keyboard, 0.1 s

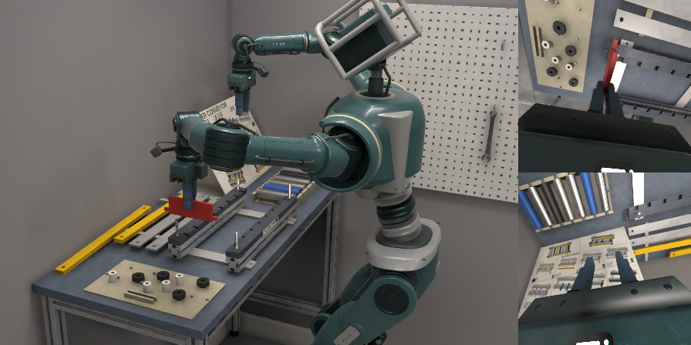R -48 493 1948, 0 100 0, -40 0 -92, 38. L -168 613 1451, -1 100 -1, 41 1 91, 6. Base. Camera 1586, 0 34 94, 100 -1 0

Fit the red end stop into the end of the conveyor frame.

L> d11 f3 w20 x6
